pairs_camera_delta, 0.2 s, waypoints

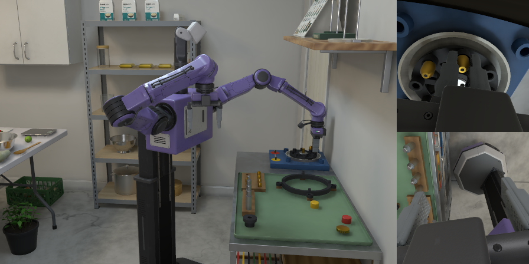R 23 -27 1473, 0 97 25, -100 3 -9, 94. L 620 91 2127, 0 97 24, -12 24 -96, 16. Base. Camera 705, 0 -97 -25

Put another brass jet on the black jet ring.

R: position x=+0 y=+1 z=+0 rotation rx=-0.2 ry=-0.4 rz=-0.2 | L: position x=+0 y=+1 z=+2 rotation rx=+0.1 ry=+0.1 rz=-0.1 grip=-15 | base forward=+0 left=+0 turn_left=-0.1
